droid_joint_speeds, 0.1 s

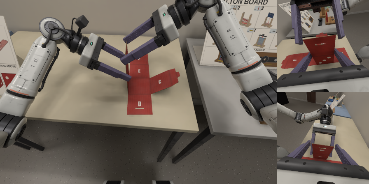R joints 63 17 -36 84 -90 85 -39, 523 40 192, 0 82 -57, 100 1 0, 109. L joints 48 24 -27 86 -91 87 -51, 524 42 107, 1 -82 -57, -100 -1 -1, 96. Torso joints 272. Base. Head 0 52. Camera 145 0 435, 62 0 -78, 0 -100 0

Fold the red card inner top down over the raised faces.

[0.00, 0.00, 0.00, 0.00, 0.00, 0.00, 0.00, 0.26, 0.00, 0.00, 0.00, 0.00, 0.00, 0.00, 0.00, 0.30, 0.000, 0.000, 0.000, 0.00, 0.00, 0.00]
